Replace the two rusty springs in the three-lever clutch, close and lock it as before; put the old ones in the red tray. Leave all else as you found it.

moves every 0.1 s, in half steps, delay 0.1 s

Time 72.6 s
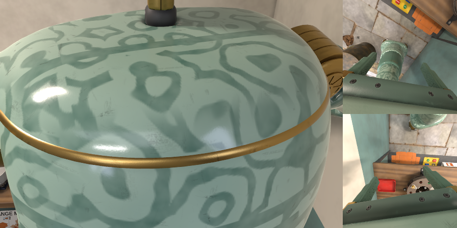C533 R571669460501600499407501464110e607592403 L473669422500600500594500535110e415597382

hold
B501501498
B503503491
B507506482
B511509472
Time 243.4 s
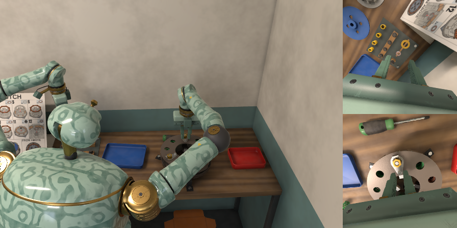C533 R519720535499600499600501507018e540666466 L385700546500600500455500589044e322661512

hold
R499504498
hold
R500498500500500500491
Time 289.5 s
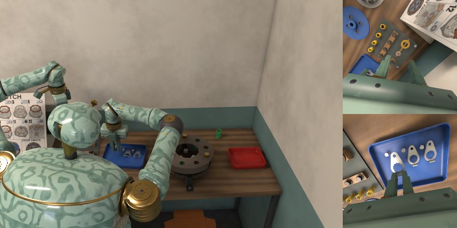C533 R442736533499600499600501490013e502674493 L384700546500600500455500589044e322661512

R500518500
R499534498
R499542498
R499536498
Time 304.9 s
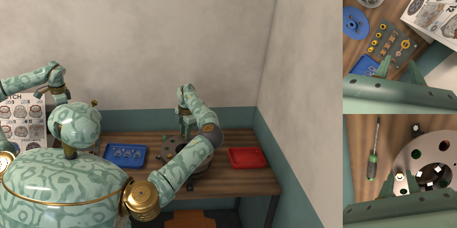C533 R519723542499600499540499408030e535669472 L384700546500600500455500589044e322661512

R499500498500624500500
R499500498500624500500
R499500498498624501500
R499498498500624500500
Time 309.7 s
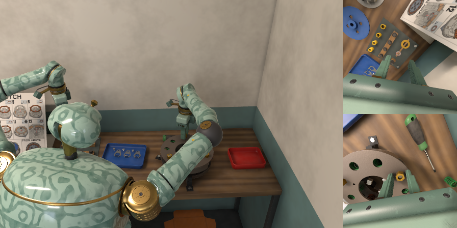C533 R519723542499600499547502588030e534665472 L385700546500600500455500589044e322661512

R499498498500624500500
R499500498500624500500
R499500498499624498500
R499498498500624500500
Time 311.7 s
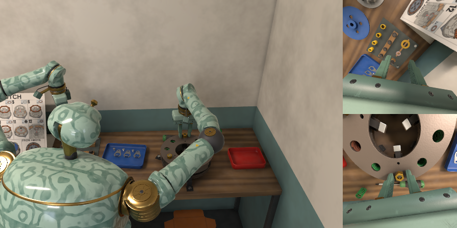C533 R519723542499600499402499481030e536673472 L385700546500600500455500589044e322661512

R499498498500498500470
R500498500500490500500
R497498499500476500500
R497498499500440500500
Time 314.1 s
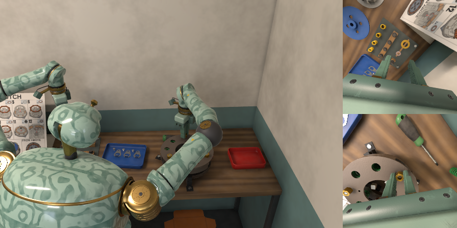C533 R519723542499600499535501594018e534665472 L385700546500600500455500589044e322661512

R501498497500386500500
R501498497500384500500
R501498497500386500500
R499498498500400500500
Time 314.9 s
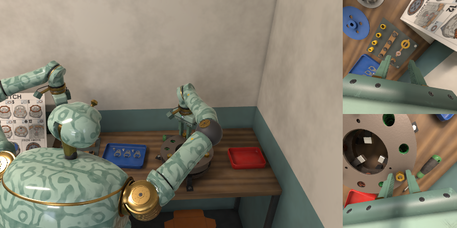C533 R519722542499600499425500566030e534664471 L385700546500600500455500589044e322661512

R499498498500594500500
R499498498500620500500
R499500498500624500500
R500500500500624500500
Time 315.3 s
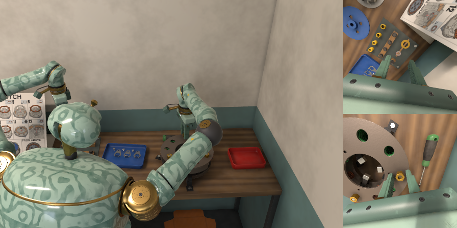C533 R519722542499600499482501598030e534664471 L385700546500600500455500589044e322661512

R499498498500624500500
R499498498500624500500
R499498498500624500500
R500498500500626500500
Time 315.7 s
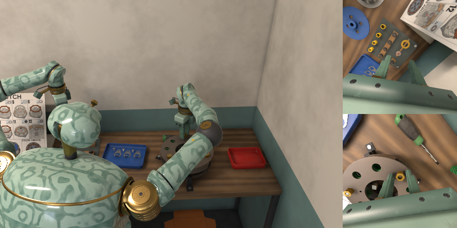C533 R519722542499600499565501576030e534665472 L385700546500600500455500589044e322661512

R502500499500624500500
R501500497500624500500
R499498498500624500500
R499498498500624500500
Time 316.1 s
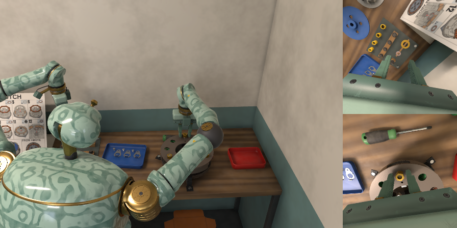C533 R519723542499600499600501496030e535667472 L385700546500600500455500589044e322661512

R500498500500624500500
R499500498499624498500
R499498498499624498500
R497498499500624500500e500500500
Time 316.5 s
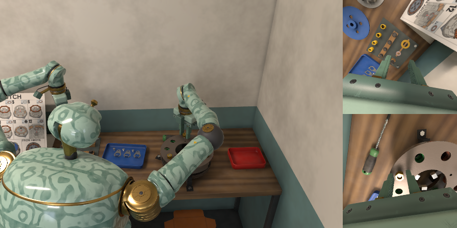C533 R519722542500600499559499419030e535669472 L385700546500600500455500589044e322661512

R499498498500624500500
R499498498500624500500
R500500500500624500500
R499500498500624500500
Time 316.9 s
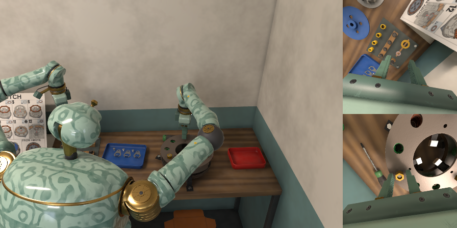C533 R519722542499600499474499403030e536670472 L385700546500600500455500589044e322661512

R500500500500624500500
R499498498500624500500
R499498498500616500500
R499498498500574500500
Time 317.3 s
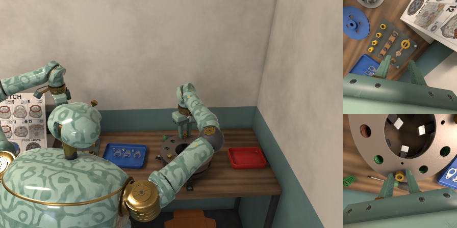C533 R519722542500600499408499460030e536672472 L385700546500600500455500589044e322661512

R499498498500530500500
hold
hold
R500500500500496500470
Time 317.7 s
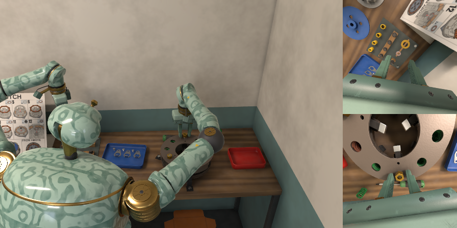C533 R519722542500600499402499482030e536673472 L385700546500600500455500589044e322661512

R500500500500486500500
R499500498500446500500
R499498498500406500500
R499498498500384500500
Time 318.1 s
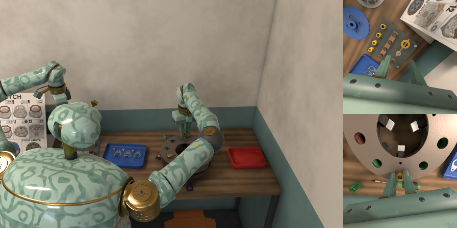C533 R519722542500600499410499457018e536672472 L385700546500600500455500589044e322661512

R499498498501380502500
R499498498500380500500
R499498498500380500500
R497498499500380500500
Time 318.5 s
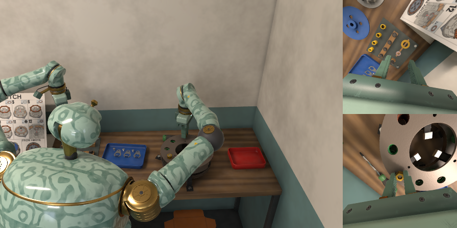C533 R519722542499600499474499404018e536670472 L385700546500600500455500589044e322661512

R497498499500380500500
R499498498500380500500
R499498498500378500500
R499498498500380500500
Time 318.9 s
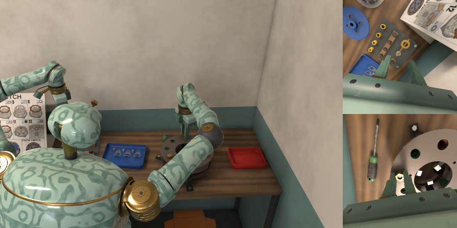C533 R519722542499600499557499418018e535668472 L385700546500600500455500589044e322661512

R499498498500380500500
R499498498500380500500
R499498498500380500500
R499498498500380500500
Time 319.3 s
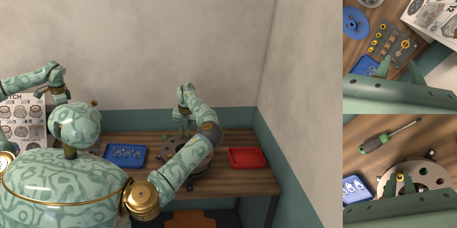C533 R519722542500600499600500490018e535667472 L385700546500600500455500589044e322661512

R499498498500380500500
R499498498500380500500
R499498498500380500500
R499498498500380500500
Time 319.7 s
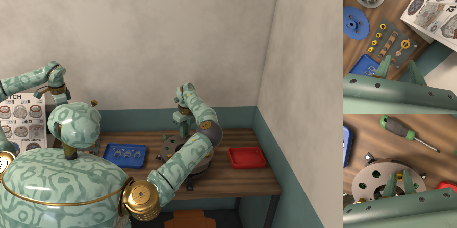C533 R519722542500600499572501569018e534665472 L385700546500600500455500589044e322661512

R499498498500386500500
R499496498500428500500
R499494498500472500500
hold
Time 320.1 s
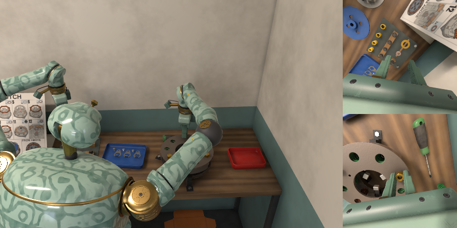C533 R519722542500600499516501599018e534664472 L385700546500600500455500589044e322661512

hold
hold
R499490498
R499482498
R499476498
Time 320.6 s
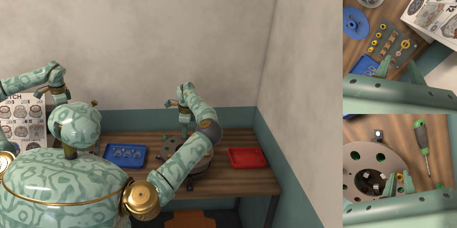C533 R519721542500600499515501599018e534664471 L385700546500600500455500589044e322661512

R500474500
R500482500
hold
hold
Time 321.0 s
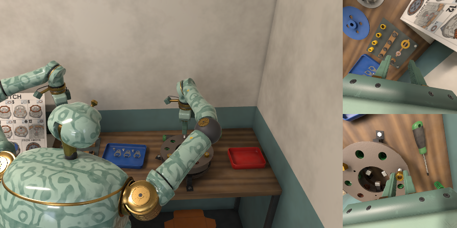C533 R519717542500600499515501599018e533662471 L385700546500600500455500589044e322661512

hold
R455498485500540500500
R410498470500580500500
R386498461500598500500
R386498461501600502500
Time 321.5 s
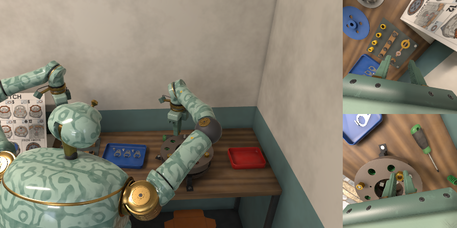C533 R507717538500600499549501587018e533661471 L385700546500600500455500589044e322661512

R389500463499600503500
R389502463498600501500
R390508465498602501500
R396518465500598500500
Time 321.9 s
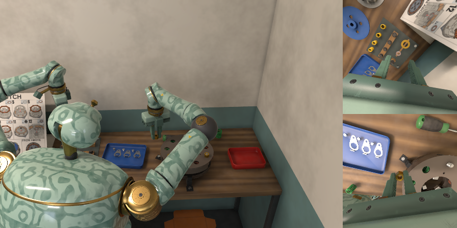C533 R484717530500600499595501532018e530661474 L385700546500600500455500589044e322661512

R414542469501566502500
R436566477501530502500
R452582482
R464582487
